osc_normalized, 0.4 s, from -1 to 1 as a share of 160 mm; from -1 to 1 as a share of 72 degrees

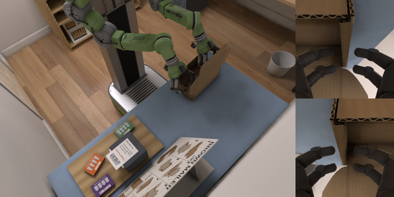R 548 -61 57, 63 -1 -78, -4 100 -4, 31, tips 19 -24 131, 18 23 130, -18 23 131, -18 -24 131. L 541 148 56, 61 5 -79, -4 100 3, 33, tips 18 24 131, 18 -26 130, -18 -23 130, -18 24 130. Base. Camera 903 -532 939, -44 29 -85, 67 74 -9

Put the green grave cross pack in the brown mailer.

[-0.296, -0.241, 0.317, 0.017, 0.321, -0.008, 0.53, 0.000, 0.006, 0.000, 0.000, 0.000, 0.000, 0.000, 0.000, 0.000, 0.000, 0.008, 0.003, -0.304, 0.222, 0.318, -0.033, 0.317, 0.006, 0.53, 0.000, -0.009, 0.001, 0.000, 0.011, 0.004, 0.000, 0.001, 0.006, 0.000, -0.006, -0.001, 0.000, 0.000, 0.000]
